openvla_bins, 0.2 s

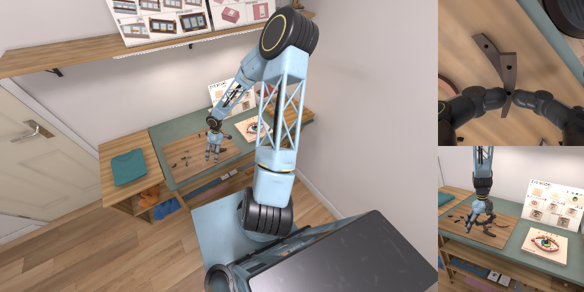R -22 13 1014, -1 60 80, -28 77 -58, 6, tips 0 -18 158, 30 99 174, 0 11 161, -30 98 175. Camera 903, 0 -59 -81

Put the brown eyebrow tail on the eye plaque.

157 102 147 128 164 175 0 128 128 128 128 126 129 128 128 128 128 127 129
